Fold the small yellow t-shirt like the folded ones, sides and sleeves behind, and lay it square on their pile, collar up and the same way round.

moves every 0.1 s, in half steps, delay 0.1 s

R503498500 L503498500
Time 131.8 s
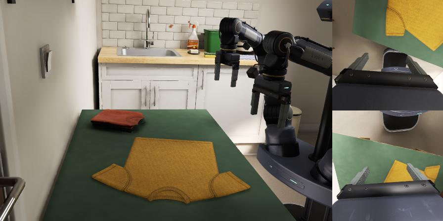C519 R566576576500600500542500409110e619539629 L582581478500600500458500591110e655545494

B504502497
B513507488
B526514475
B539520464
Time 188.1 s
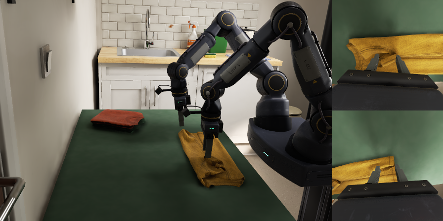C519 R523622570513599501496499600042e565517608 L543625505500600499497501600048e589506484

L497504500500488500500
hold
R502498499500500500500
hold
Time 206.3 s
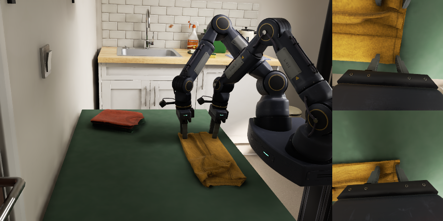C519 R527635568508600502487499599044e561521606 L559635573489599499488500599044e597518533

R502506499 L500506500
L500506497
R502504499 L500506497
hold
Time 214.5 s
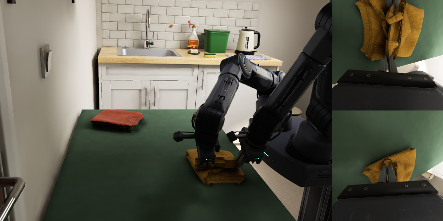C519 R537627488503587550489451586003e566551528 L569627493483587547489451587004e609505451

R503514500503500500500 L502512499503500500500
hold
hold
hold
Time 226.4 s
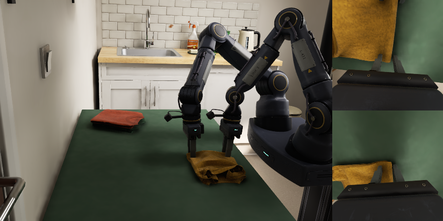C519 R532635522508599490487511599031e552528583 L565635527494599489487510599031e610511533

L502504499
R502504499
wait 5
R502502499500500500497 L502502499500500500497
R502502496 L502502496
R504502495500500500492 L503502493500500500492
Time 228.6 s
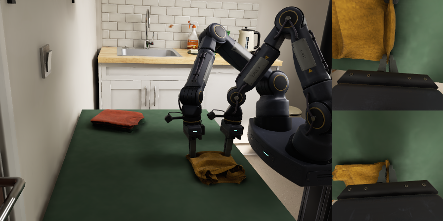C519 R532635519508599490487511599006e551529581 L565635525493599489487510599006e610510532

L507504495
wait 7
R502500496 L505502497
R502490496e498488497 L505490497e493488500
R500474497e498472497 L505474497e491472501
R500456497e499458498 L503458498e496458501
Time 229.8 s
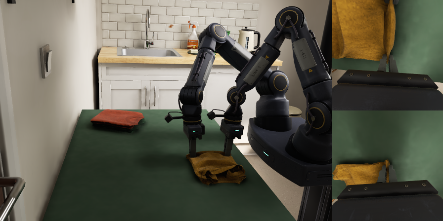C519 R532634519508599490487511599006e551528581 L566634524494599489487510599006e610509531

R502444499e503452500 L504446499e504452499
R502444499e503452500 L503446500e506452498
R500454500e500458500 L503454500e500458500
R500456500e500458500 L502456499e497458500
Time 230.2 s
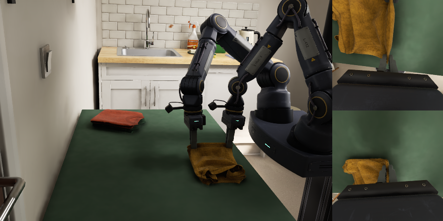C519 R532624519508599490487511599006e552518581 L566624524494599489487510599006e611499531

R501456502e500458500 L502456499e499456498
R503458500e499460498 L502460499e496460501
R502460499e497462500 L503460500e497460502
R502458499e497460500 L503458500e497458502
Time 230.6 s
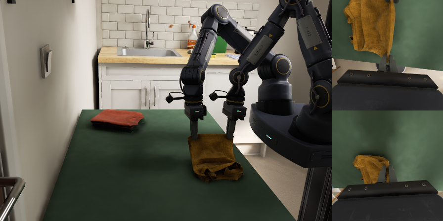C519 R532615519508599490487511599006e552509582 L566615524494599489487510599006e610490531

R500464500e495462496 L503462500e492460503
R500476500e497472495 L502478499e488472504
Re497490495 L502492499
hold
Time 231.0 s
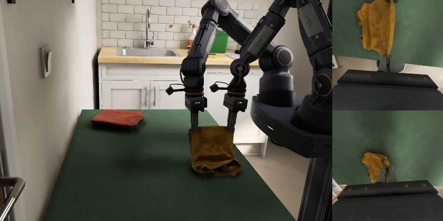C519 R532608519508599490487511599006e551502581 L566608524494599489487510599006e609483532

hold
hold
hold
hold
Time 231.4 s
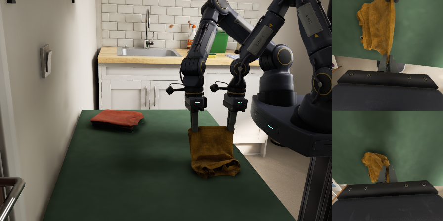C519 R532608519508599490487511599006e551502581 L566608524494599489487510599006e609483532

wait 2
R502484496 L503484498500502500500
R503470493500502500500 L504468495
R503458490 L503460493500502500500
R501458492500502500500 L501458492
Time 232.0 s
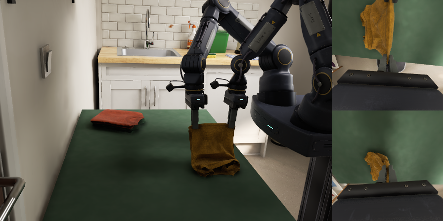C519 R532605518508599490488511599006e552500581 L566604523494599489488510599006e611481530

R499456491500502500500 L501456492499502498500
R500456493500504500500 L500456490
R500454493 L499456488498502501500
R498454494498504501500 L498454490498504501500
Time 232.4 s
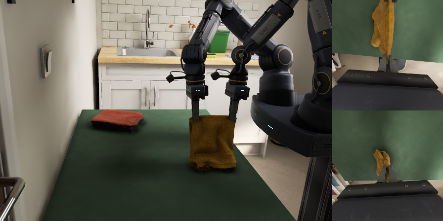C519 R532596516508599490489511599006e555497583 L566596521494599488489511599006e617477526

R497454495 L499454488
R498456497500504500500 L498456487499504498500
R498456497500506500500 L497456485499504498500
R496456498500508500500 L495458486497508500500
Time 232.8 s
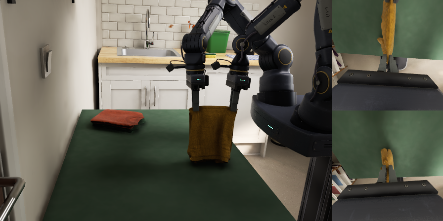C519 R531586515508599489492512599006e558493584 L565586519494599488492512599006e623473520

R494456502498514501500 L494458485498514501500e520488476
R493456507497522500500 L492456481498522501500
R489458512497526500500 L491458480497526500500
R489464515500526500500 L489464481497526500500
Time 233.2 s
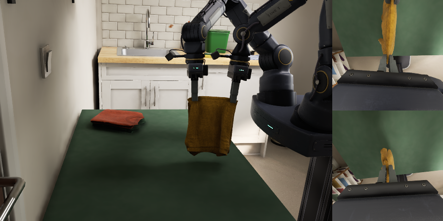C519 R530578516506599487503513599006e561489586 L563578515492599488504513599006e627470514

R489474515498528501500 L486474483498528501500
R494482512498530501500 L484482487498530501500
R496488512498532501500 L483488490498532501500
R496490512498532501500 L481490491498532501500
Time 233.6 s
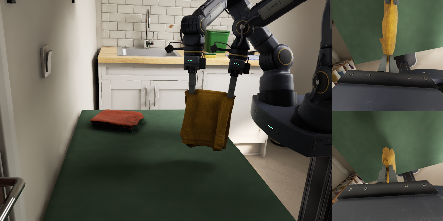C519 R527573519503599485523514596006e565486589 L560573512490599488524514596006e627468507

R496492512500534503500 L480492489497534502500
R498492511500534503500 L481492491497534502500
R501492512497534502500 L481492491498534504500
R502492513497536502500 L480492492500534503500
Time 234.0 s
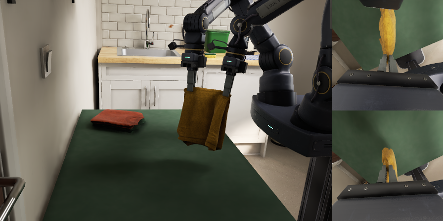C519 R526571522497599484546516588006e568483590 L555571510486598489546516587006e625467502

R502492513500534503500 L480492492500534503500
R502492513500534503500 L479492491500534503500
R502494513498534501500 L479494491498534504500
R505494514498534501500 L480494492497534502500
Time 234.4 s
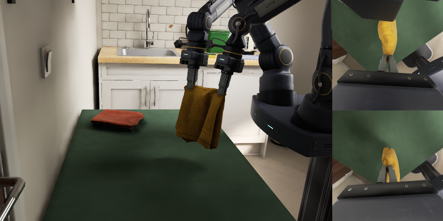C519 R526570524492598484565518574006e573480591 L550570508482598493565518574006e623466497

R505494514498532501500 L480494492497534502500
R506494513500532503500 L481496491500532503500
R508496514500532503500 L481496491500532503500
R509494513497532502500 L481494491500532503500e488502486
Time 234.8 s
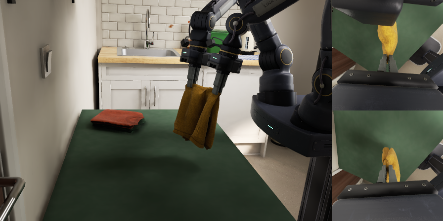C519 R527569527487598485580519556006e577477592 L546569507479598496581520556006e620466492

R510496515498532501500 L480494492498530501500e488502489
R509496513498530501500 L481496494498530501500
R511498512500528503500 L483498493497528502500
R511496512500528503500 L483498493498528504490
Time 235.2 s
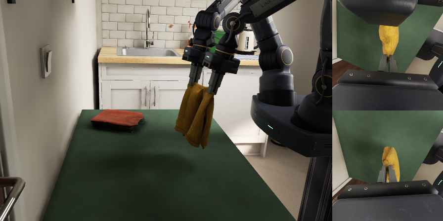C519 R528569530483598487591521537006e581475592 L542569505478597500591521537006e618467489

R514496512498526501500 L484498492500526503500
R512498511498524501500 L484496492500526503500
R512498511498524501500 L483496493498526501500
R512498511498524501500 L484498494498524501500
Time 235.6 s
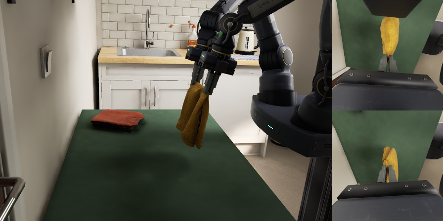C519 R531568532479597490596522519006e585473592 L538568503476597503596523518005e615467485

R512498511498522501500 L487500495498522501500
R514498510500520503500 L487498495500520503500
R513498508501520502500 L489498495500518503500
R510498508500518500500 L492498496500516503500
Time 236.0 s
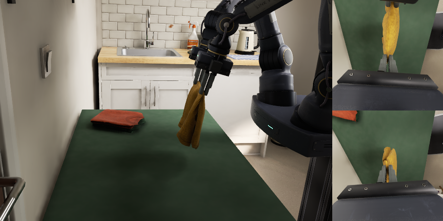C519 R533568534476597493597524504006e588472592 L534568502476597506597524504005e612468483

L495498496500510500500
R505498504
hold
L503498500498502501500
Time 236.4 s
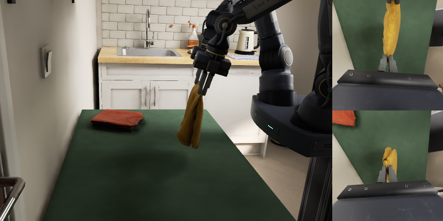C519 R534568535476597494597524498006e589471592 L533568502476597508597524498005e611468482

hold
hold
hold
L502500499500500500500
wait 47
B503496498
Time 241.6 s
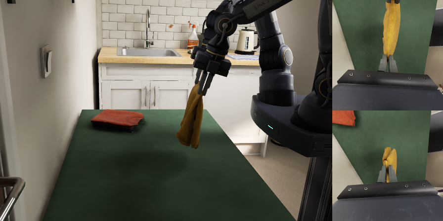C519 R534568535476597494597523498006e589471592 L533568502476597507597524497005e611468482

B510487494
R500500503 L500498503 B518476488
R496502508498502501500 B525466484
B530459480
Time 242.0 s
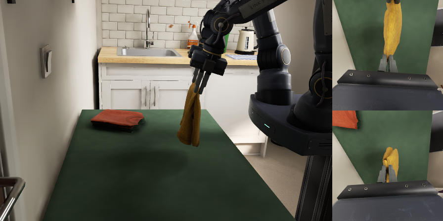C519 R530568540476597495597524497006e586471597 L529568507476597508597525496005e606468487

R501498502 B535453477
B537449475
B539447474
B539447474
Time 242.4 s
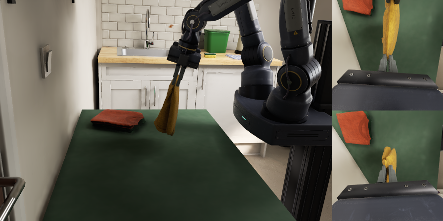C519 R513568565475597496596524490006e573471617 L510568532477597509596524490005e586469506

R504496499500500500500 B538448474
R503498500 B534453477
B530460480
B524468484
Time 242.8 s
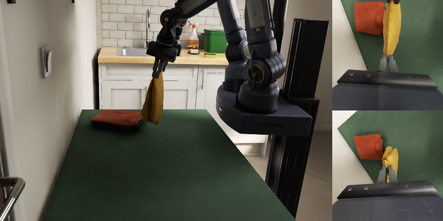C519 R497568594475597497596524483006e561471641 L491568561478597511595524483005e566468529

B518476488
B510487494
hold
hold
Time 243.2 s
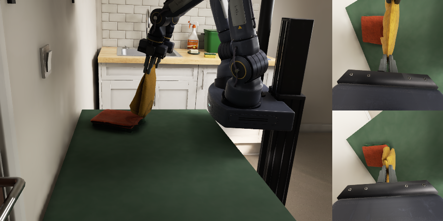C519 R490568609475597498595524479006e556471653 L483568576478597511595524479005e556468541

hold
hold
hold
hold
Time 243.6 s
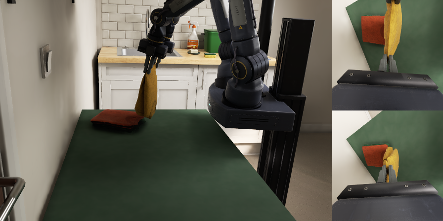C519 R491568608475597498595524480006e556471653 L484568575478597512595524479005e556468541

hold
hold
hold
hold
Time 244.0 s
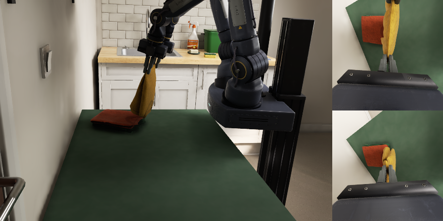C519 R491568608475597498595524479006e556471653 L483568575478597512595524479005e556468541

hold
hold
hold
hold
